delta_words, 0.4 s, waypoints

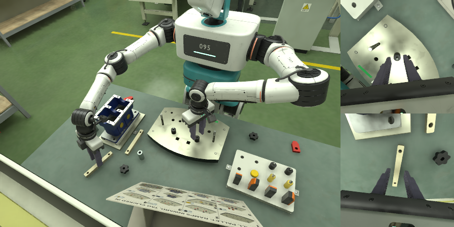R -402 751 402, -14 98 -15, 75 0 -66, 42. L 63 697 483, 0 100 0, -82 0 -57, 37. Base. Camera 796, -6 75 66, 100 8 0

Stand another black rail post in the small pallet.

R right 0 L right 59 up 55 near 26 tipaway 0 open 5 B500500500
